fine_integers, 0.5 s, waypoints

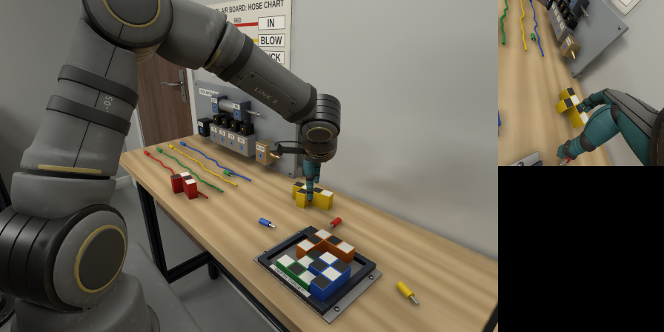R 529 55 87, 0 0 -100, 81 58 0, 71, tips 12 -2 104, 17 81 106, 3 82 106. Base. Camera 67 -313 407, 56 72 -42, 78 -62 -3
52923,5502,8701,14312,27926,-10,7102,1227,-246,10444,1747,8073,10569,347,8160,10551,0,0,0

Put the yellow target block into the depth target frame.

57696,10228,6752,19631,24488,60,7116,1248,-317,10465,1755,8118,10587,347,8166,10546,10,-1,1
